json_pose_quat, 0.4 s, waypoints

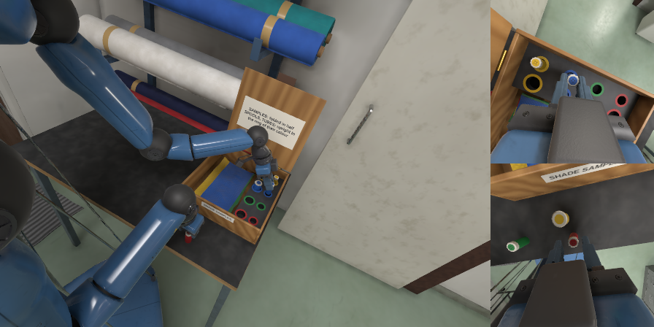R 337 -1 76, 19 18 -97, 69 -73 0, 38. L 669 101 106, 40 -25 -88, -53 -85 0, 21. Base. Camera 217 -378 753, 41 62 -67, 91 -35 22
{"right": {"position": [0.337, -0.001, 0.076], "rotation": [0.049, -0.921, -0.366, -0.122], "gripper": 0.038}, "left": {"position": [0.669, 0.101, 0.106], "rotation": [0.069, 0.933, -0.266, 0.232], "gripper": 0.021}, "base": [0.000, 0.000, 0.000]}

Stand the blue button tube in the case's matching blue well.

{"right": {"position": [0.337, 0.000, 0.062]}, "left": {"position": [0.671, 0.101, 0.103], "gripper": 0.017}}
